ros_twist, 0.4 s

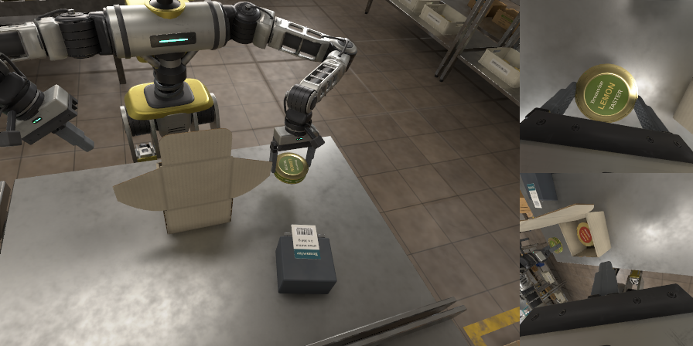R 368 -247 237, 5 52 -85, -8 -85 -52, 0. L 418 241 68, 15 -1 -99, -10 -100 0, 99. Base. Camera 940 -164 745, -57 34 -75, 39 91 12

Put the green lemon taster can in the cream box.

right_twist: {linear: {x: 0.000, y: 0.000, z: 0.000}, angular: {x: 0.00, y: 0.00, z: 0.00}}
right_gripper: {position: 0.000}
left_twist: {linear: {x: -0.030, y: -0.194, z: 0.123}, angular: {x: 0.01, y: 0.00, z: -0.31}}
left_gripper: {position: 0.085}
cmd_vel: {linear: {x: 0.000, y: 0.000}, angular: {z: 0.000}}
